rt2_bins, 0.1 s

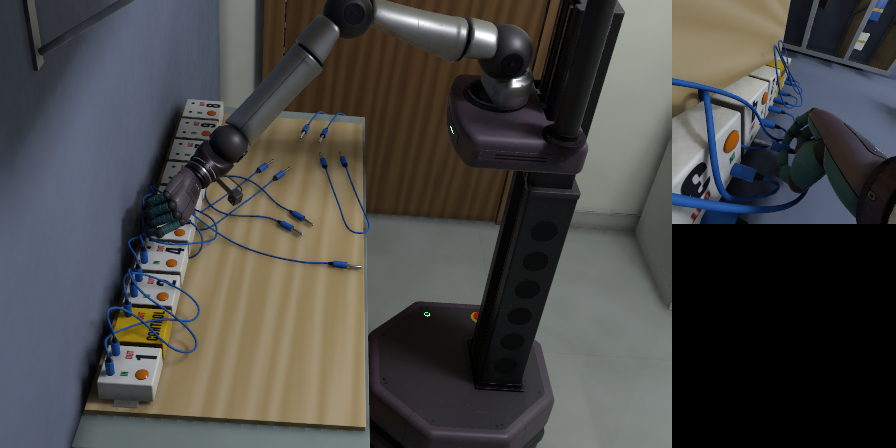R 765 374 111, 87 24 -43, -23 97 7, 2, tips 17 34 106, 18 57 108, 7 45 63, -10 43 56, -22 42 50. Base. Camera 455 1613 1111, -4 -79 -61, -100 -1 7

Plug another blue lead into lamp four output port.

0 128 127 126 128 128 128 255 128 128 128 128 128 128 128 128 128 128 128 128 128 128 128 128 128 128
